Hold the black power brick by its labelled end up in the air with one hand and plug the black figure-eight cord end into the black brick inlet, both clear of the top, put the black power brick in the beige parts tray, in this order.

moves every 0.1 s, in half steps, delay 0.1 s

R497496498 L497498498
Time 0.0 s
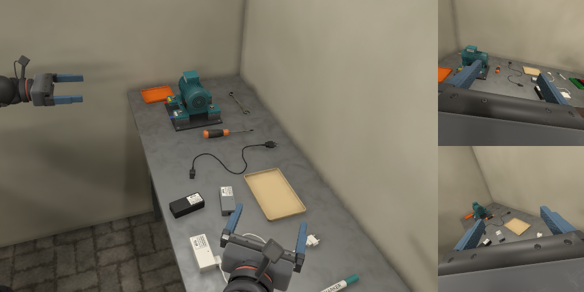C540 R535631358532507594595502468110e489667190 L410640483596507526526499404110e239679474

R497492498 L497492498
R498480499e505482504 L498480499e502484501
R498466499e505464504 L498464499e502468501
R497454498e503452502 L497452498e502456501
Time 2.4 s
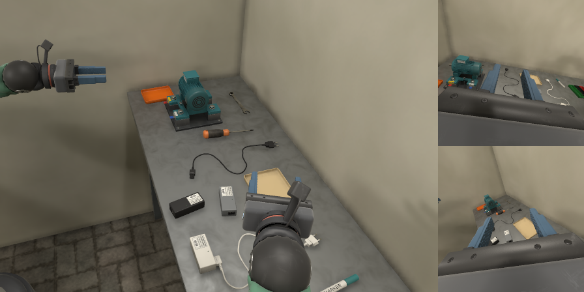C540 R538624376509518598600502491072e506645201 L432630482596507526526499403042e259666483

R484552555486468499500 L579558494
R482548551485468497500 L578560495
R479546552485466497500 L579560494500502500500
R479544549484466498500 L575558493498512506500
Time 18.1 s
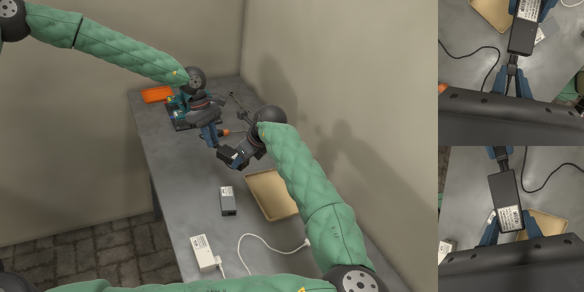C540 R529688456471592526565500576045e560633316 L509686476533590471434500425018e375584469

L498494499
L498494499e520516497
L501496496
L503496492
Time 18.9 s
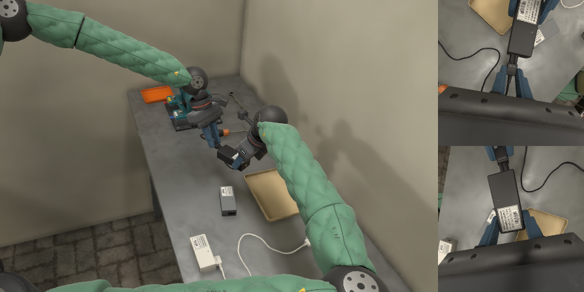C540 R529687456471592525565500576045e561633316 L510686475532590472434500425018e377583467

L500496493
hold
hold
L496496499
L489496504
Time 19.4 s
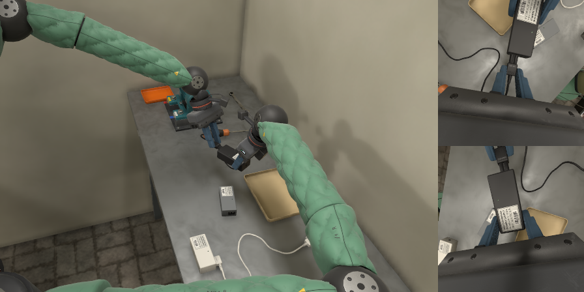C540 R529687456471592525565500576045e561633316 L510686475532591472434500425018e377583467

L489498504
hold
hold
hold
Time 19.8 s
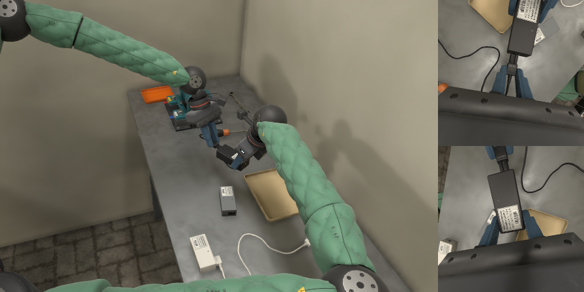C540 R529688456471592526565500576045e560633316 L509686476533590471434500425018e376583468

hold
L497500500
hold
hold
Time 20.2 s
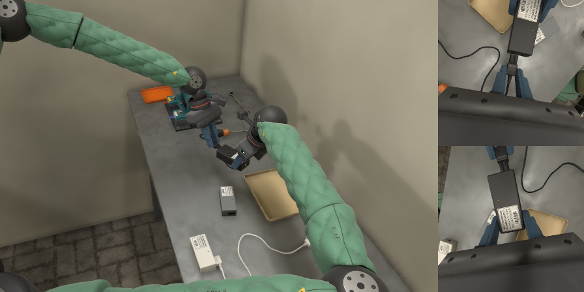C540 R529688456471592526565500576045e561633316 L509686476533590471434500425018e376583468

hold
hold
L498496496
L498496496
L499496494
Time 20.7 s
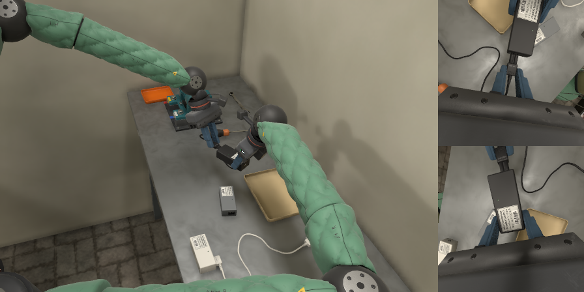C540 R529688456471592526565500576045e561633316 L509686476533590472434500425018e376583468

L502496494
L505496494
L505496494
L502496494
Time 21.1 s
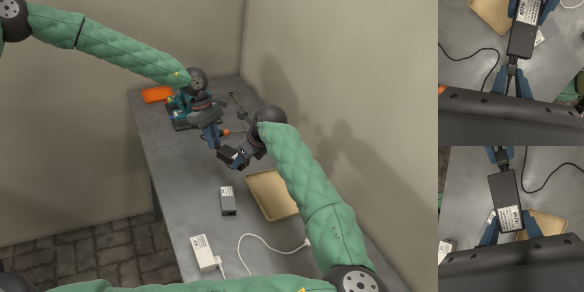C540 R529687456471592526565500576045e560633316 L510686475532590472434500425018e377584468

hold
hold
hold
L503496492
L510496487
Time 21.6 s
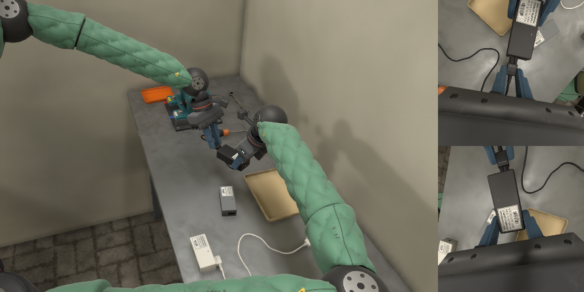C540 R529687456471592525565500576045e560633316 L510686474532590472434500425018e377583468

L515494483
L515496483
L513496482
L513496482
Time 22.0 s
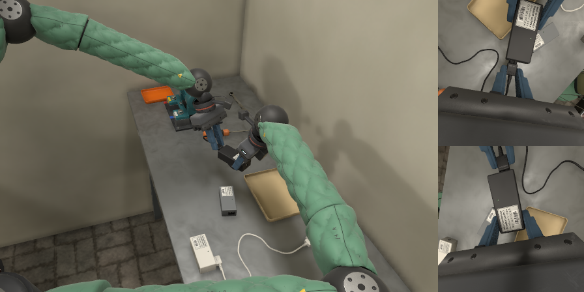C540 R530687455471592525566500576045e561633316 L513686473532591472434500425018e380583466

hold
L507496488
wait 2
L499496494
L493496500e510522507
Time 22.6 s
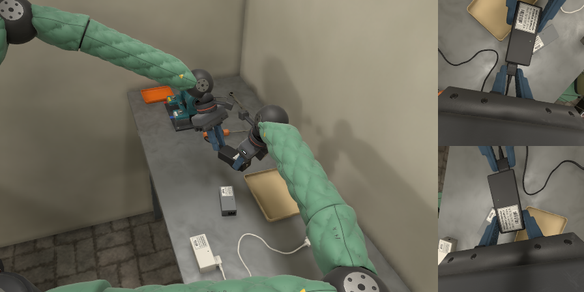C540 R530687455471592525566500576045e561633316 L514686472532591472434500425018e381584466

L488496506e507522508
L487496508
L489496504
hold
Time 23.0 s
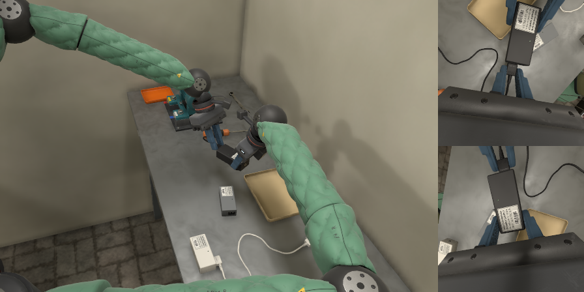C540 R528687456470592526565500576045e561633316 L512686473533590471434500425018e379584467

L493496502500500500500
hold
L495496504
L497494500
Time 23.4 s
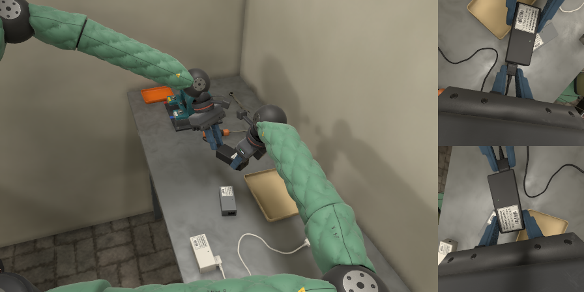C540 R528688456470592526565500576045e560633317 L512686473533590471434500425018e378584467

L498494499502500501522
L498494499
L498496499
hold
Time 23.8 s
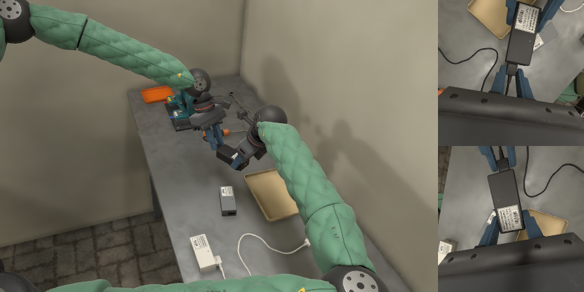C540 R529688456470592526565500576045e561633316 L512686473532590472434500425031e379583467

hold
hold
hold
L490472503
R501496496502502501500 L484446508
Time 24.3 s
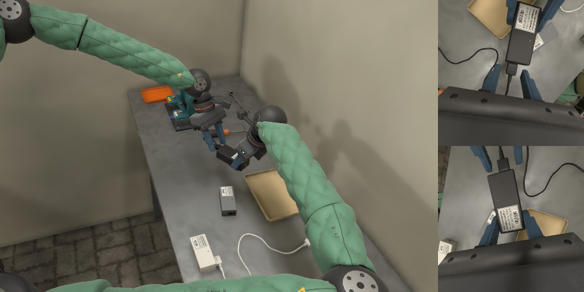C540 R529688456471592525565500576045e560633316 L512686473532590472434500425040e379584467

R517496487500506500500 L477432515
R538496476500512500500 L473432520e486490502
R557500467500520500500 L471444523e488494503
R569506461500526500500 L472462521e491504508
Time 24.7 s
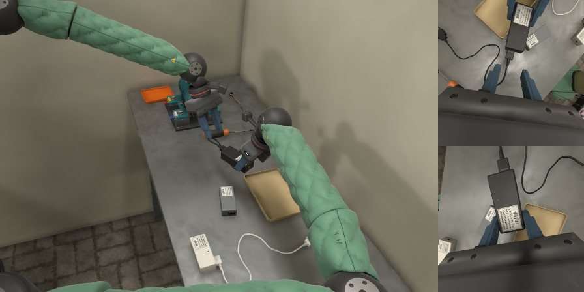C540 R533688454472592527569500572045e561633312 L508673476533590472434500425040e373577466

R572510459500530500500 L482480514e501514508
R569514461500530500500 L492492504e512520507
R561520465500528500500 Le518522503
R551524471500528500500
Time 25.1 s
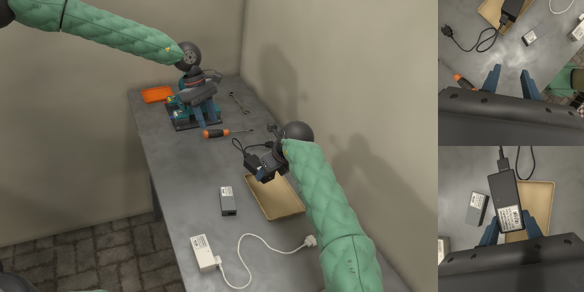C540 R549691445478592532583500556045e560636300 L504668480532590472434500425040e369575467

R541528475501526498500
R531532481501522498500 L496496499
R520532487500516500500
R508530493500512500500e501502506
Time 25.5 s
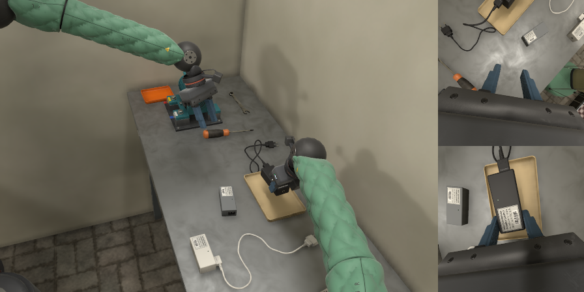C540 R560698440485592536592500539045e560638293 L504668480532590472434500425040e369575467

R501516498
R498500499500502500500
R497496498
hold
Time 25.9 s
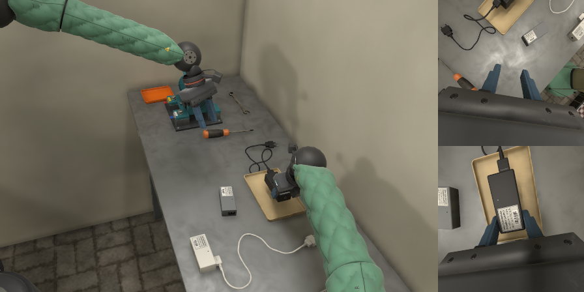C540 R561703439487592537594500533045e560638293 L504669480532590472434500425040e369575467

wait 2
L498498499
hold
R496494499 L497496498
hold
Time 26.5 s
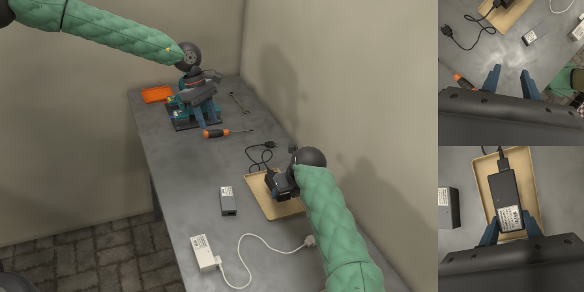C540 R561703439487592536594500533045e560638293 L505669480532590472434500425040e369575467

hold
hold
R498512496
R499528494503498500500
R498530496
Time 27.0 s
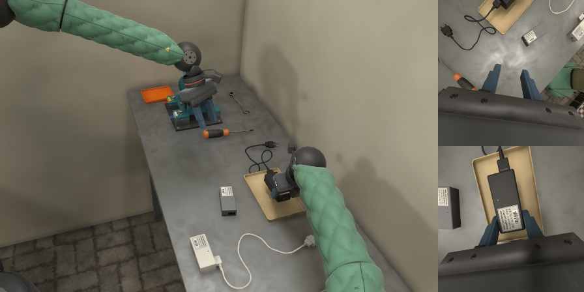C540 R561703439487592537594500533045e560639293 L504668479532590472434500425040e369575467

R498524499
R497518498
R497510498
R497502498
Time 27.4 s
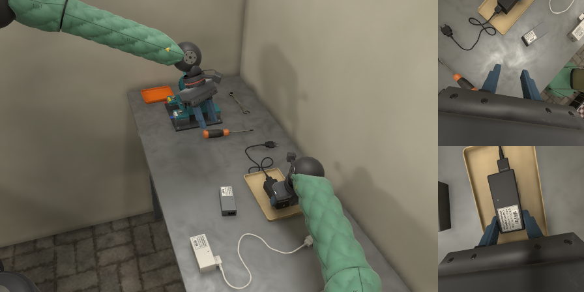C540 R561711438486592537594500534045e560641292 L505669479532590472434500425040e369575467

hold
R497498500
hold
R497498500500500500520
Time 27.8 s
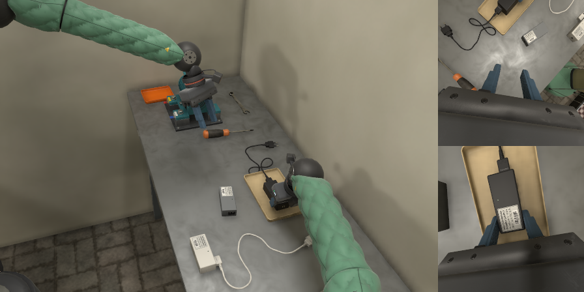C540 R561712438487592537594500534045e560641292 L504668479532590472434500425040e369575467

hold
hold
R497496498
R497492498
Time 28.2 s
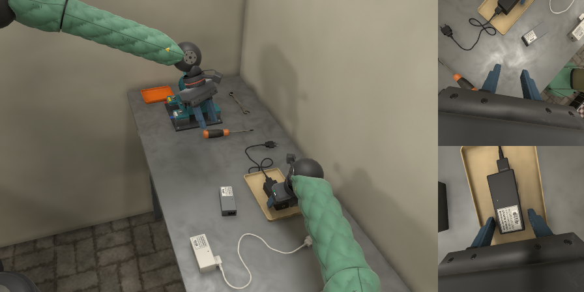C540 R561712438487592537594500534065e560641293 L505669480532590472434500425040e369575467

R497474498
R497452498
R498432496
R500422493
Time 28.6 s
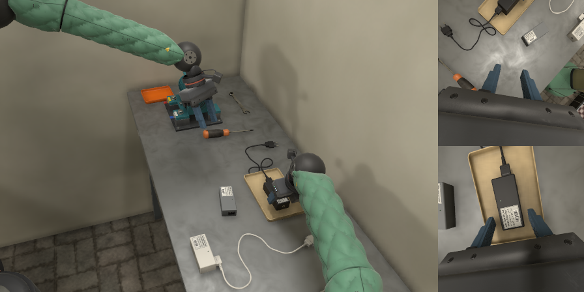C540 R561707438487592537594500534065e560640292 L505669479532590472434500425040e369575467

R502422491e500480507
R502426491e500480507
R500434490
R500446490
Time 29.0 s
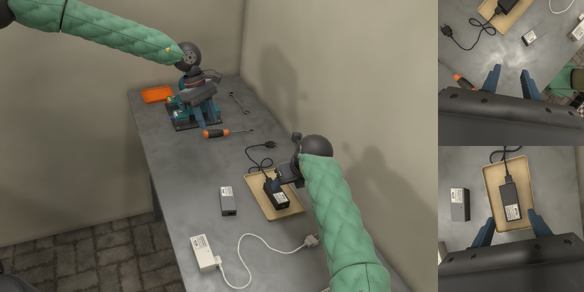C540 R562689436487592537594500534065e559636289 L504669479532590472434500425040e369575467

R499466494
hold
hold
hold
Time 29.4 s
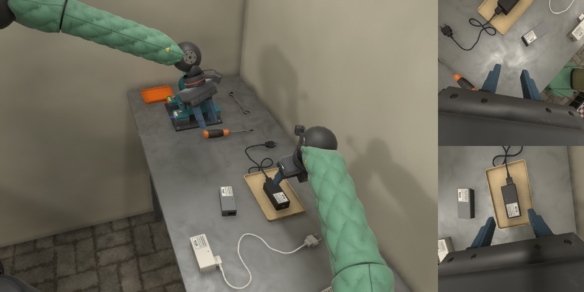C540 R562684435486592537594500534065e559636288 L504668479532590472434500425040e369575467

hold
hold
hold
hold
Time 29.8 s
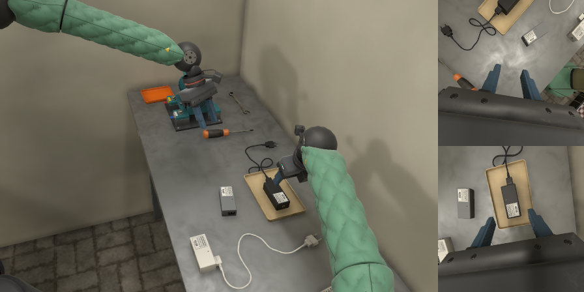C540 R562684435486592537594500534065e559636288 L504668479532590472434500425040e369575467

hold
hold
hold
hold
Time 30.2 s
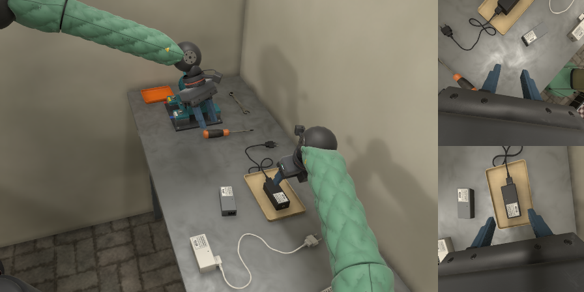C540 R562684435487592537594500534065e559636288 L504668479532590472434500425040e369575467

done
